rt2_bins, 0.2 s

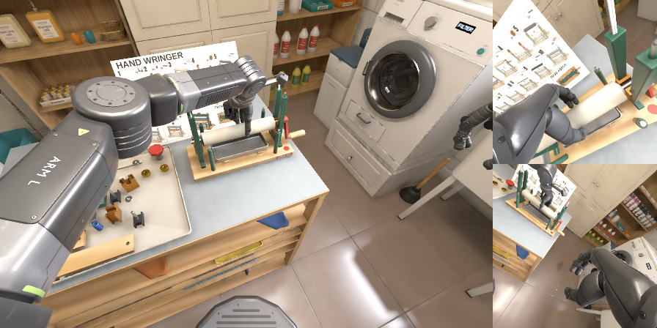R 328 -397 1161, 0 0 -100, 94 34 0, 32, tips 15 23 124, 23 70 125, 6 71 126, -10 40 66, -22 39 60. L 627 6 956, -19 -5 -98, -92 -34 19, 52, tips 15 -13 125, 23 -80 126, 6 -80 126, -10 -40 66, -22 -39 59. Base. Head 0 50. Camera 72 -3 1440, 64 0 -77, 0 -100 0

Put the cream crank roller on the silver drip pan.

0 128 128 128 128 128 128 169 128 128 128 128 128 128 128 128 128 128 128 128 128 128 128 128 128 128 128 128 128 144 128 126 128 128 130 128 128 130 128 128 128 128 128 128 128 128 128 128 128 128
